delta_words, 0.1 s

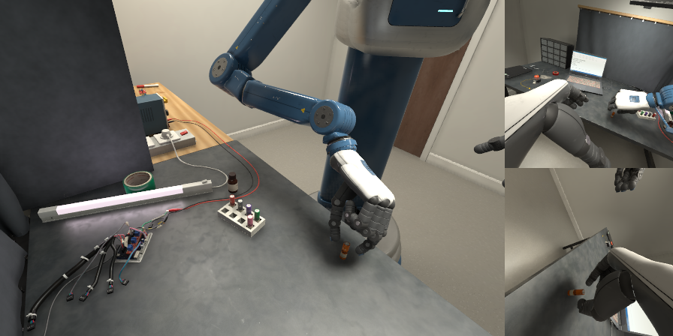R 219 453 389, -29 87 -39, 73 -6 -68, 21, tips 21 36 177, 22 95 178, 9 62 105, -14 57 94, -30 55 84. L 512 289 450, -70 68 22, 35 5 94, 136, tips 21 15 175, 30 -148 177, 6 -149 178, -18 -150 173, -40 -147 146. Camera 515, 0 56 83, 100 -1 0

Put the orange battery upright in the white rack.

R right 1 down 11 away 1 tipaway 0 close 7t500505500i500495500m500499500r500500500l500500500 L right 0 tipaway 0
